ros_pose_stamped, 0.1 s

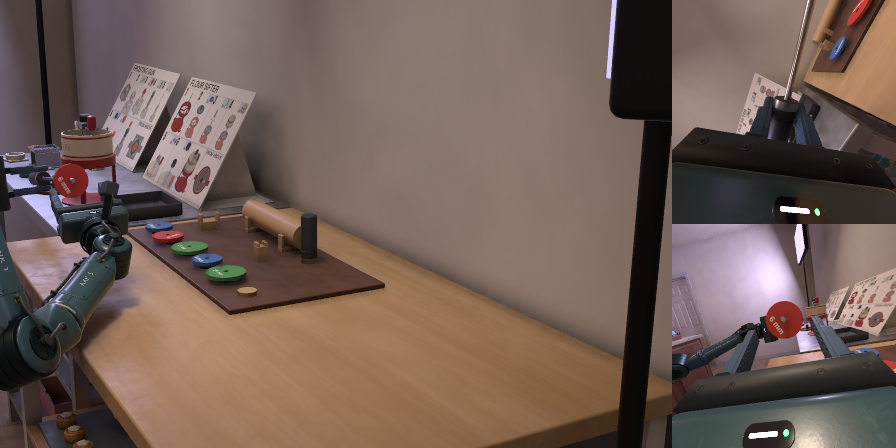R 416 -131 146, 53 78 32, 82 -58 4, 75. L 594 125 115, 70 -71 7, -7 -16 -98, 30. Base. Camera -820 -1267 508, 86 44 -25, 45 -89 0
right_pose: {position: {x: 0.4155, y: -0.1311, z: 0.1460}, orientation: {x: -0.509, y: -0.282, z: -0.727, w: 0.365}}
right_gripper: {position: 0.0748}
left_pose: {position: {x: 0.5941, y: 0.1246, z: 0.1152}, orientation: {x: -0.308, y: 0.609, z: -0.697, w: 0.221}}
left_gripper: {position: 0.0296}
base: {forward: 0.0000, left: 0.0000, turn_left: 0.000}

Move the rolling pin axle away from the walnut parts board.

right_pose: {position: {x: 0.4184, y: -0.1337, z: 0.1456}, orientation: {x: -0.515, y: -0.284, z: -0.724, w: 0.361}}
left_pose: {position: {x: 0.5941, y: 0.1246, z: 0.1156}, orientation: {x: -0.308, y: 0.609, z: -0.697, w: 0.220}}
left_gripper: {position: 0.0178}
base: {forward: 0.0001, left: 0.0000, turn_left: 0.000}
